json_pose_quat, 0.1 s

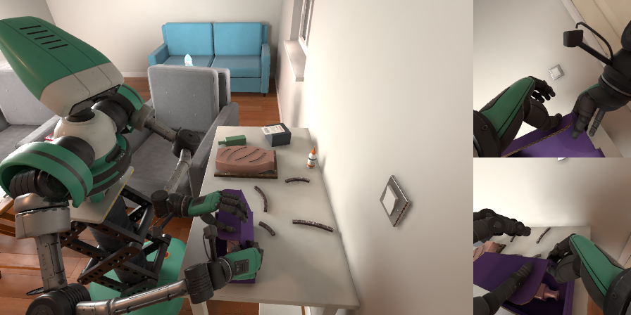R 553 -216 159, -5 79 -60, 100 5 -3, 2, tips 12 38 123, 21 52 123, 4 58 124, -13 62 123, -28 56 109. L 526 -205 239, 81 -14 -57, -58 -4 -81, 42, tips 16 -21 124, 21 -78 125, 4 -78 125, -13 -78 122, -27 -80 110. Base. Camera 567 -642 803, -7 79 -61, 100 7 -2
{"right": {"position": [0.553, -0.216, 0.159], "rotation": [0.331, -0.624, -0.643, -0.297], "gripper": 0.002, "thumb": [0.012, 0.038, 0.123], "index": [0.021, 0.052, 0.123], "middle": [0.004, 0.058, 0.124], "ring": [-0.013, 0.062, 0.123], "little": [-0.028, 0.056, 0.109]}, "left": {"position": [0.526, -0.205, 0.239], "rotation": [0.272, -0.615, 0.636, -0.377], "gripper": 0.042, "thumb": [0.016, -0.021, 0.124], "index": [0.021, -0.078, 0.125], "middle": [0.004, -0.078, 0.125], "ring": [-0.013, -0.078, 0.122], "little": [-0.027, -0.080, 0.110]}, "base": [0.000, 0.000, 0.000]}

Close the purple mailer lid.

{"right": {"position": [0.556, -0.216, 0.162], "rotation": [0.341, -0.632, -0.634, -0.288], "gripper": 0.000, "thumb": [0.019, 0.066, 0.110], "index": [0.021, 0.045, 0.120], "middle": [0.005, 0.051, 0.121], "ring": [-0.012, 0.054, 0.120]}, "left": {"position": [0.533, -0.204, 0.232], "rotation": [0.274, -0.615, 0.636, -0.377], "gripper": 0.051, "thumb": [0.014, -0.011, 0.124], "middle": [0.004, -0.079, 0.125], "little": [-0.027, -0.080, 0.109]}}
